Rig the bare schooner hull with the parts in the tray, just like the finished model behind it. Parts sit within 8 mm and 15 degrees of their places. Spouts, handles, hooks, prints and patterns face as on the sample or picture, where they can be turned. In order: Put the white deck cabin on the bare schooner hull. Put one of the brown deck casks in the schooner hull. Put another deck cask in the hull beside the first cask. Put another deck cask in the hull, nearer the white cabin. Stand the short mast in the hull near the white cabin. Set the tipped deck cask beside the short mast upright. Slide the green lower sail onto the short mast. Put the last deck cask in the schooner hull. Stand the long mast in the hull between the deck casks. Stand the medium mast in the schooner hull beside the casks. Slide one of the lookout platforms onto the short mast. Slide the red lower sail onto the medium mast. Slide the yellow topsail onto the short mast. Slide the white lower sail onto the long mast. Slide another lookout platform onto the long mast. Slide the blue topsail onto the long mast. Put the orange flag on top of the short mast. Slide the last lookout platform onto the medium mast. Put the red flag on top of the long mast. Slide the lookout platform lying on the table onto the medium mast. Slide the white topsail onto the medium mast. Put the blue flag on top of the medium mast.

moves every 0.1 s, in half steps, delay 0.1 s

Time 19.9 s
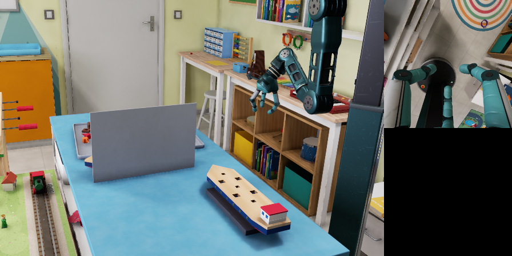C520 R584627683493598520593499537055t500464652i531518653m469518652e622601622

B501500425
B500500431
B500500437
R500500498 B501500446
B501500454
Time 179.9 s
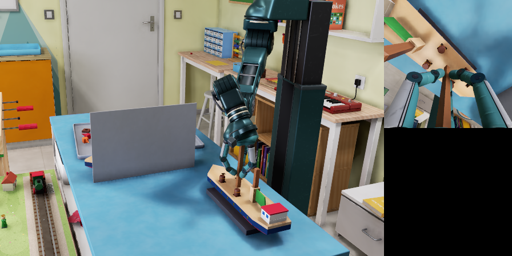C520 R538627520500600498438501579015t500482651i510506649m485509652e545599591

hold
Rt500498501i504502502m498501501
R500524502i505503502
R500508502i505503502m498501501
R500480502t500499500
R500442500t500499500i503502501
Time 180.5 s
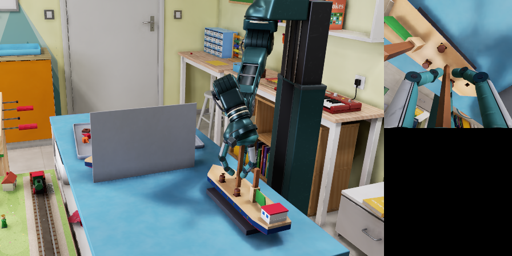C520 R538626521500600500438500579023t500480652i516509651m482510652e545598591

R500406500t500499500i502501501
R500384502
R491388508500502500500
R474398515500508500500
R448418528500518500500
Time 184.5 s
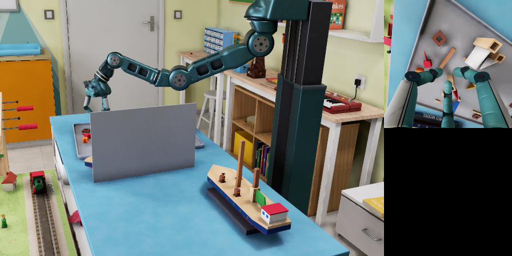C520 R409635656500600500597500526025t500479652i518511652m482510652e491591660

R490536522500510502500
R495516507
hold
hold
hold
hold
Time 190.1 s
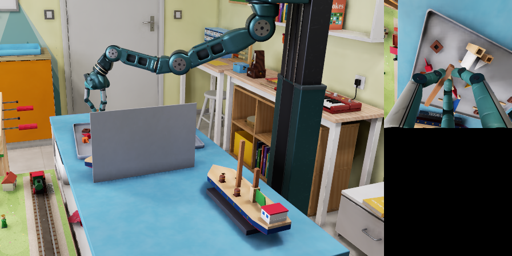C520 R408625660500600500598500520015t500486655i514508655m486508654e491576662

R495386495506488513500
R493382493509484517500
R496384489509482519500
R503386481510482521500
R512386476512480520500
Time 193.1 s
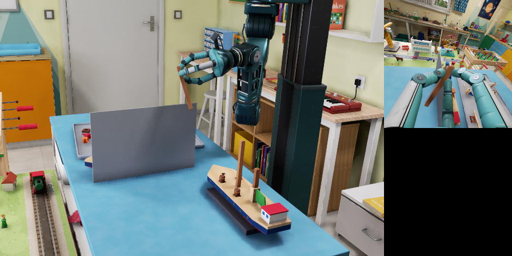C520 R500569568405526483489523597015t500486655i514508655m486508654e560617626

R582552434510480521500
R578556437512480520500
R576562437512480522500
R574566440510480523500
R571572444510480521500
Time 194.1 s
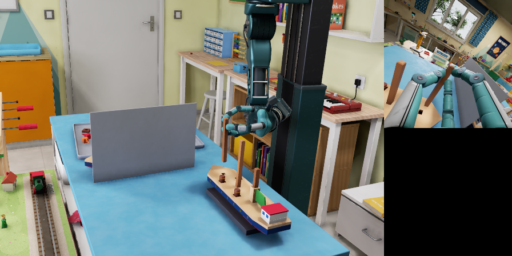C520 R531602542408502460460500592015t500486655i514508655m486508654e570623644

hold
hold
hold
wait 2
R498498502
hold
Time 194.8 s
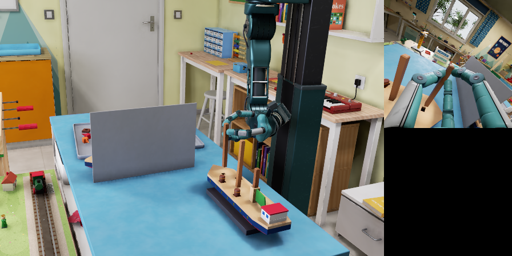C520 R531604542409502459459500591015t500486655i514508655m486508654e570623645

hold
hold
R502516500498504502500
R504532497498506502500
R504530497
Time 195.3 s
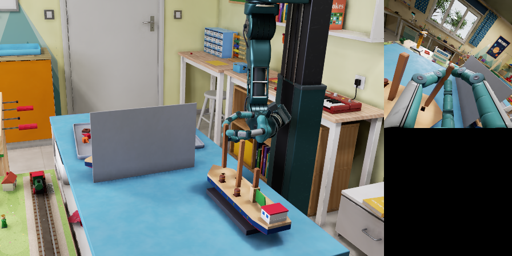C520 R531606543408501461461500592015t500486655i514508655m486508654e570623645

R500518498500502500500
R498512500
R498512500
R500512502
R500510500
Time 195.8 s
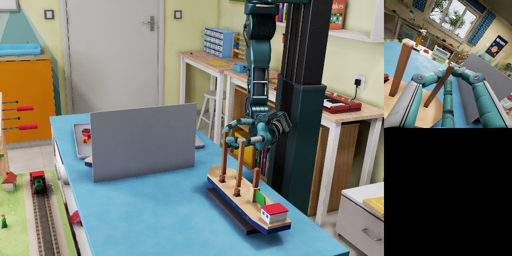C520 R531610542407500462462500593015t500486655i514508655m486508654e570623645

R500508500
hold
hold
hold
R500510500
R500514500502502500500
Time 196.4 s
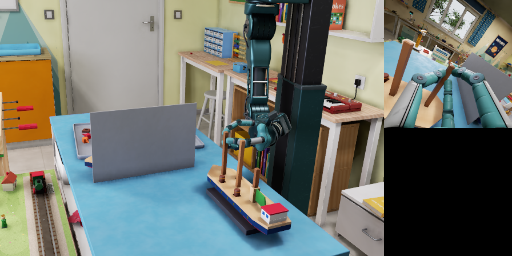C520 R531611543407500462462501593015t500486655i515508655m486508654e570623645

hold
hold
hold
R500504500
R500498500500500500500t500510496
R500498500t500515494
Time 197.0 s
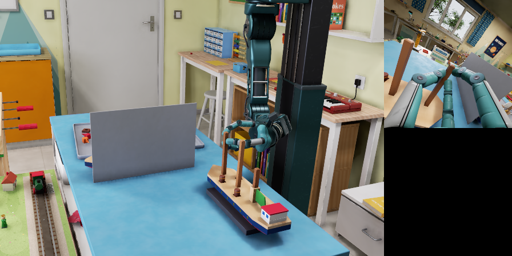C520 R532611543407499463463500593015t500486654i515509655m486508654e570623645

R500498500t500520491
Rt500525488
Rt500527485
Rt500521489i497498499m503498499
R498498502t500507497i499499500m501499500
Rt500499500i500500499m500500499
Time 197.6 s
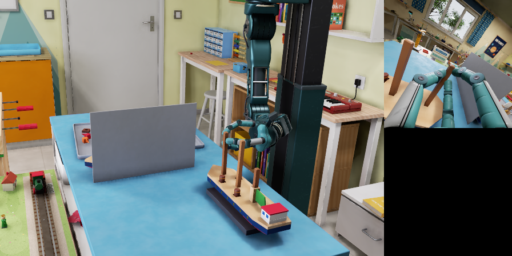C520 R532611543407499463463500593016t500487655i515509655m485509655e570623645

Rt500498500i501501500m499501500
Ri502501500m498501500
Rt500499499i502501500m498501500
Rt500495498i504503499m495503499
Rt500490497i508504497m493504498
Rt500490498i508504498m492504499
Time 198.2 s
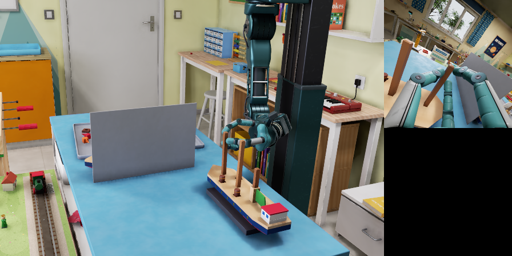C520 R531611543407499463463500593023t500482655i518510655m482510654e570623645

Rt500494499i504502499m496502499
Rt500499500m499500500
Ri499499500
hold
R500500502
R498500502500500498500
R498500502504500491500
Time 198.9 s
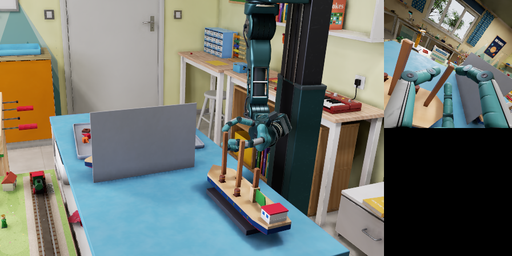C520 R531611543407499463463500593037t500474653i523513653m477513653e570623645

R496502503508500478500
R496502501517500460500
R493504497524500443500
R495508495528498432500
R495514493531498425500
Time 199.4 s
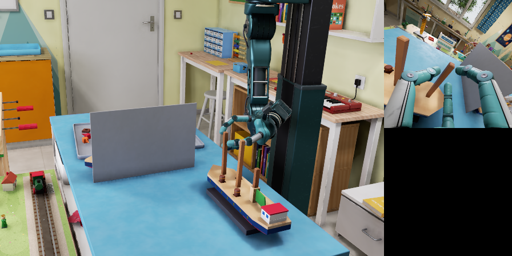C520 R530612543410527465463500593037t500474653i523513653m477513653e570622641

R493518493533496423500
R489518494534492421500
R489520496535486423500
R489520494536480427500
R489522494537474434500
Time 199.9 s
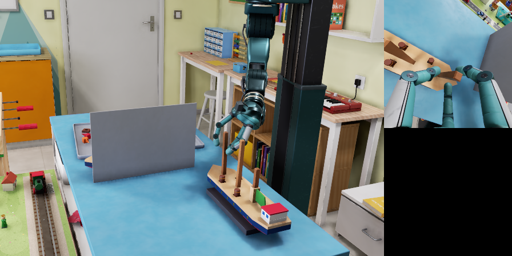C520 R529618542451584477457499590037t500474653i523513653m477513653e560613619

R491520494536472441500
R495516493528476454500
R497512494521482468500
R500506498511490482500
R500502500
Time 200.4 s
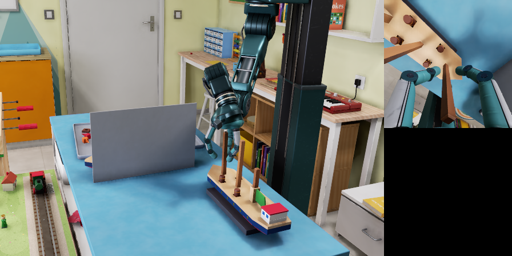C520 R528623541497600499439499579037t500474653i523513653m477513653e543601607

hold
hold
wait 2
R502500498
hold
hold
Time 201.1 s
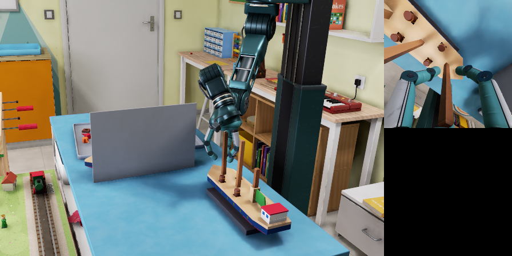C520 R528624541500600500438500578037t500474653i523513653m477513653e542600606

hold
R500506500t500506500i495497500m505497500
R500512500t500511500i491495500
R502516502t500506500i495497500m506497500
R502516502t500505500i495497500m506497500
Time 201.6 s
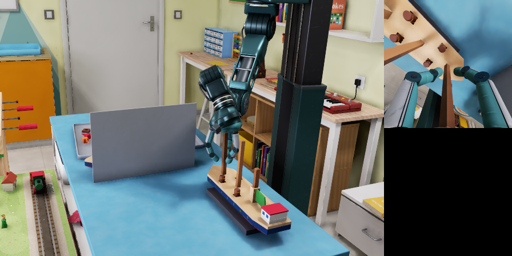C520 R529625541500600500438500579024t500481653i518510653m481511653e542600606

R502516500t500502499i497498499m503498499
R500516500t500506498i493496497m507496497
R500516500t500501500i499499500m502499500
R500516500
R502518500t500501500i499500500m502499499
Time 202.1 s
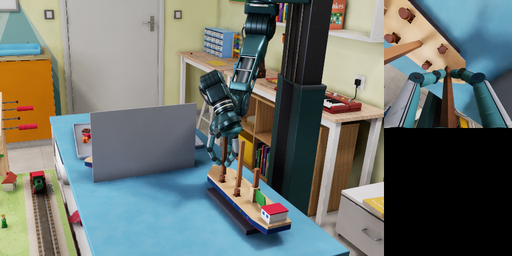C520 R529628541500600500438500579014t500485652i513507652m486508652e543601607

R502522500t500505498i493496497m508496496
R502526500t500499500i501500500m500500499
R500528500m499500501
R500526500t500497501i503502501
R500526502
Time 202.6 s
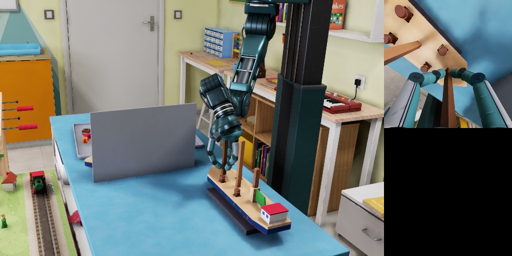C520 R529632540500600499438500578015t500485652i513508652m486508653e544602608

R500526502
R500526502
R500526502
R498530502m501500499
R498532502
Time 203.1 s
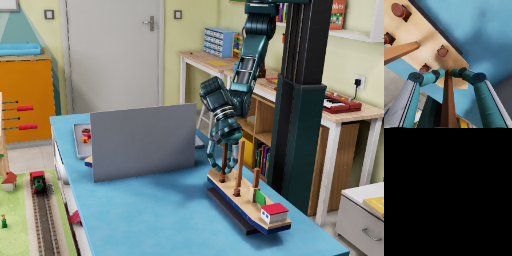C520 R529633540500600498438501578016t500484653i514508652m486508653e544603609

hold
Rt500501500
Rm502499499
Rt500497500i502501500m499501499
Rt500491500i507504500m493504499
Rt500486500i512507500m487507499
Rm489506500
Rm494503501
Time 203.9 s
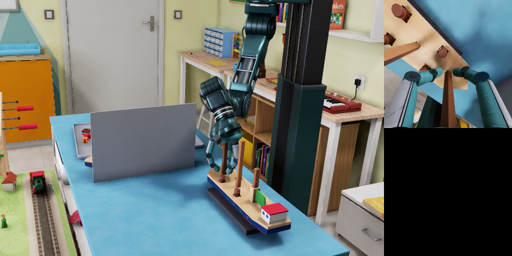C520 R529633540499600498438501578031t500476653i520511652m480512652e544603609

hold
R501528504
R501516504
R500498502
R498466502
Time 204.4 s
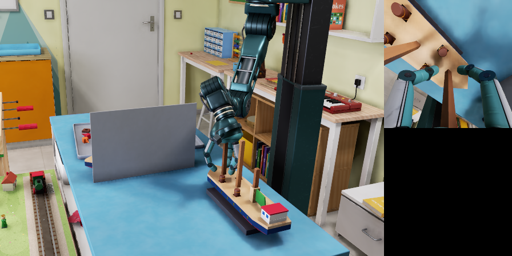C520 R529633541500600499438500578044t500470653i526515652m474515653e544603609

R498430500
R500398502
R500388502
R496388501496504499500
R488392500489510498500
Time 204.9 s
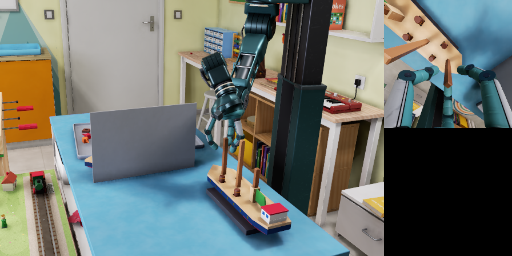C520 R529612541500600499438500579044t500470653i526515652m474515653e541596603

R472408515483516497500
R459420532477522496500
R448430550474526492500
R444434561474528490500
R440442572476526490500
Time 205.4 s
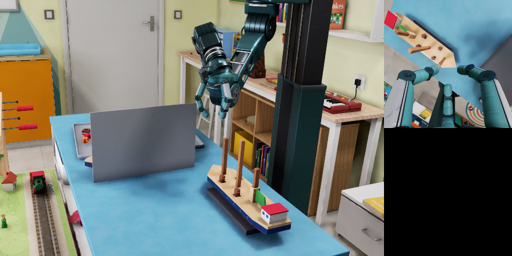C520 R520590547502598481453518587044t500470653i526515652m474515653e532591603

R439454580478522492500
R437472589483520495500
R437486593489520496500
R437504593493520497500
R437516593496518499500
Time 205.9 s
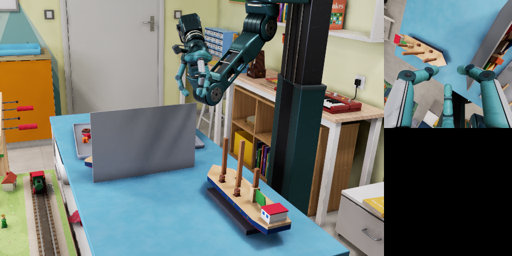C520 R504581569502593464472535590044t500470653i526515652m474515653e518594618

R439530588500518500500
R439538588502518500500
R440544584504518501500
R444550581507518503500
R449558578509518503500
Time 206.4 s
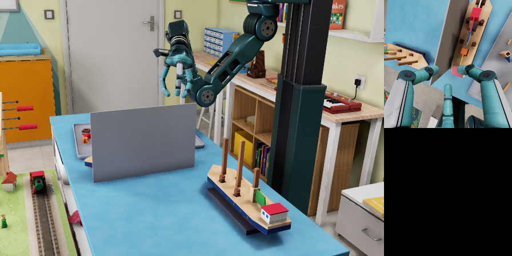C520 R488590592496593464487535593044t500470653i526515652m474515653e514601637

R453566578511516502500
R461574574513514502500
R466580571514512501500
R477586565516510499500
R485590562517510495500
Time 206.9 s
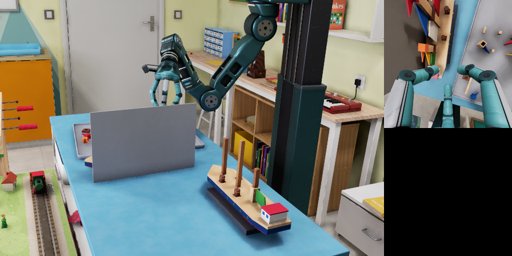C520 R478608611491596474499526597044t500470653i526515652m474515653e521609650

R496596558517508493500
R505598552517504491500
R514598542517498491500
R516590532515496491500
R513574518509496494500
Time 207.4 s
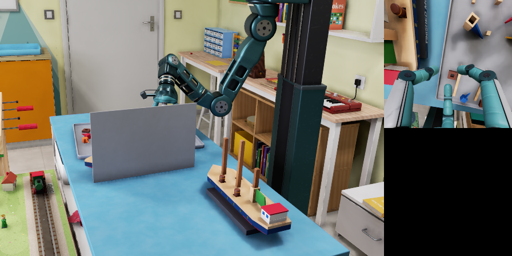C520 R479633625497599489503511599044t500470653i526515652m474515653e532616655

R508554509
R502528502
R500510500
hold
hold
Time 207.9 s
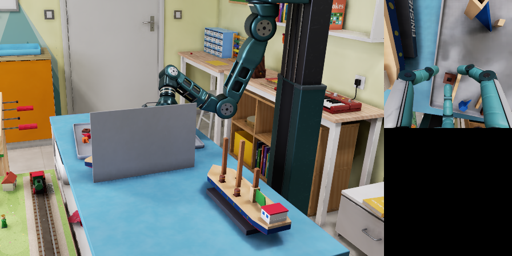C520 R480643627499600491502509600044t500470653i526515652m474515653e538619656

R498516500500498498500
R498532500500494498500
R500532500
R498520500
R489508498
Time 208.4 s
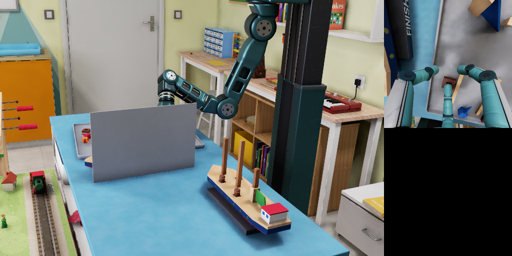C520 R480648627501600491500509600044t500470653i526515652m474515653e539619657

R482502493
R478502492
R476502492
R476502490
R476500490
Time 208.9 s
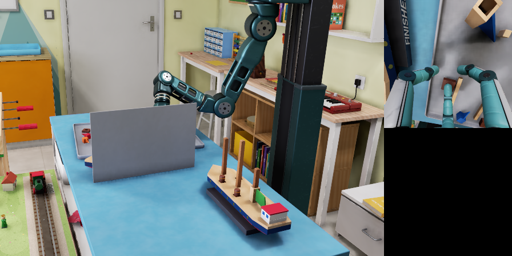C520 R474648625501600491500509600044t500470653i526515652m474515652e534617656

R476500492
R478500492
R487492494
R498486498
R511486506504500501500
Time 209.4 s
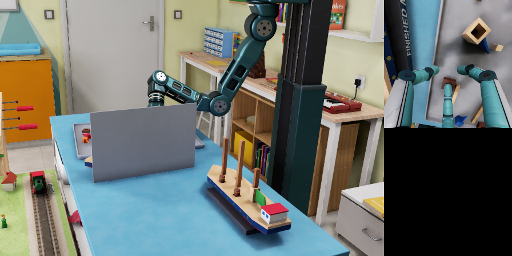C520 R470647623501600491500509600044t500470653i526515652m474515653e531616655

R521490515510500500500
R528496517512500500500
R528498517512500500500
R516498511
hold
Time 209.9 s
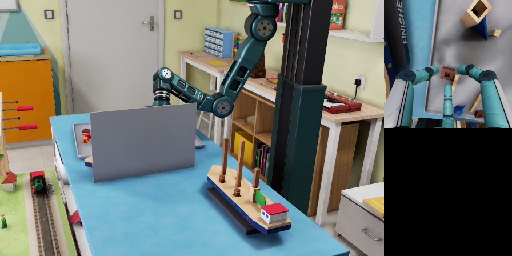C520 R476646627500600500500500600044t500470653i526515652m474515653e534617655

hold
R500500500
R500502500
R502512502500498500500
R502524502500496500500
R500524502
R500518500
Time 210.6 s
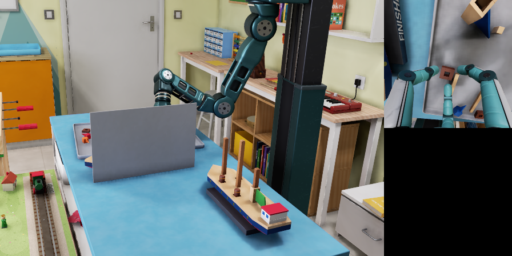C520 R476648627500600500498500600044t500470653i526515652m474515653e535617655

hold
R500504500
hold
hold
Rt500505500i496498500m504498500
hold
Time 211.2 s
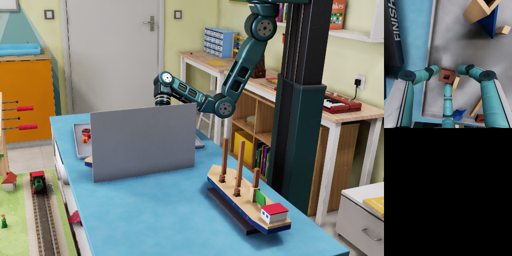C520 R476650628500600500498500600044t500470653i526515652m474515652e536618655

Rt500505500i496498500m504498500
Rt500505500i496498500m504498500
Rt500505500i496498500m504498500
Rt500501500i499500500m501500500
Rt500504498i494497498m506497498
Rt500508496i489494495m511494495
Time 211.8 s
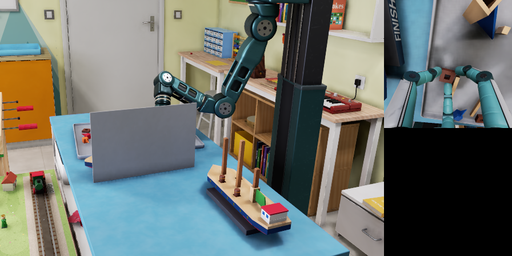C520 R476650627500600500498500600033t500476653i522513653m478513653e536618655

Rt500511495i486492493m514492493
hold
R502494500
R502480500
R495454495498502502500
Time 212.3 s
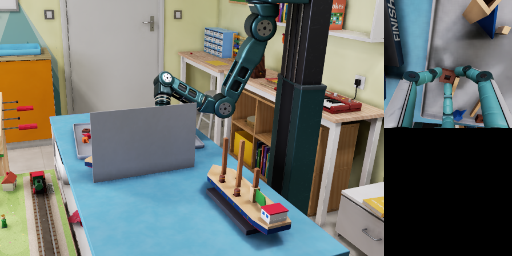C520 R476649628500600500498500600030t500478652i521512652m479512652e535618655

R488430488497504505500
R480412479491506508500
R478402467488508510500
R480400457486508511500
R485400450483508509500
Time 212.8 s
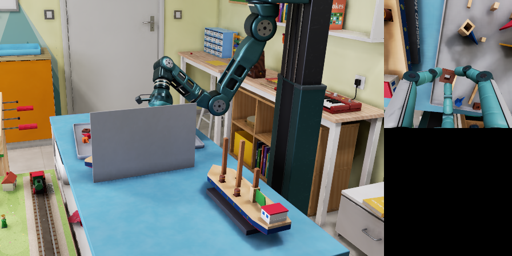C520 R473632623495600495502506600030t500478652i521512652m479512652e528614653

R494404444483504507500
R501406439485502505500
R510410431486500501500
R515414428486500501500
R523422423487498498500
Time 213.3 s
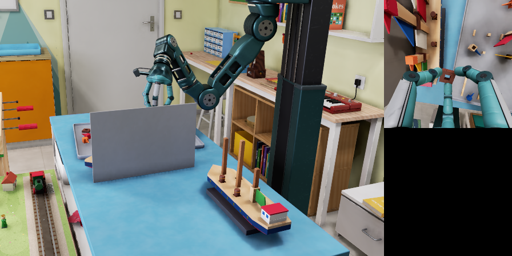C520 R471607608489598481505519598030t500478652i521512652m479512652e517606646

R528426418489496498500
R533434413493494497500
R537442410495494497500
R540450405499496496500
R541458403502496498500i486493494m514494494
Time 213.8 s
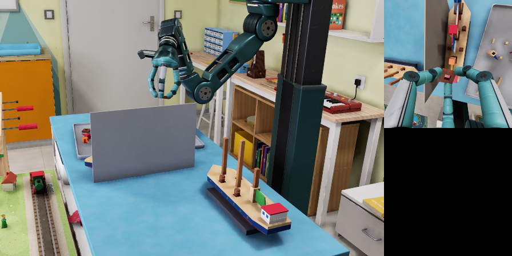C520 R479588586491596474502526596030t500478652i521512652m479512652e511596632

R547468402504496497500i486493494m514494494
R551474401508496497500i486493494m514494494
R556480403512494498500i486493494m514494494
R562486403514494498500i486493494m514494494
R571494408516494497500i486493494m514494494
